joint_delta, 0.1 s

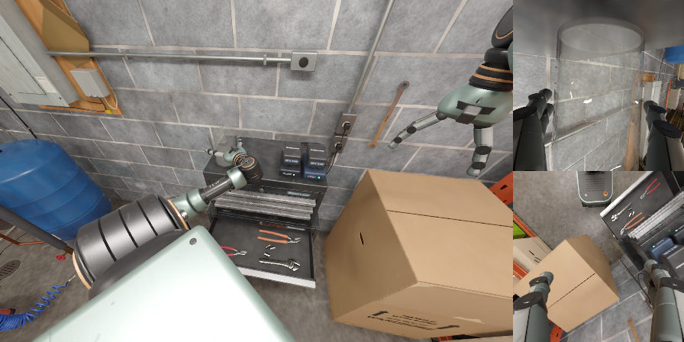R joints 105 -23 11 6 -115 -65, 623 11 1341, 0 0 -100, 0 100 0, 126, tips 0 -75 146, 12 74 147, -12 74 147. L joints -2 42 115 -39 -98 -15, 442 609 1156, 21 97 -15, -98 21 0, 126, tips 0 75 146, 12 -74 147, -12 -74 147. Torso joints 816. Camera 112 63 1583, 51 53 -68, 72 -69 0

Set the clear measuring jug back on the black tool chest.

R502501496501502499500 L505448533449490455500t500499500i500500500m500501500
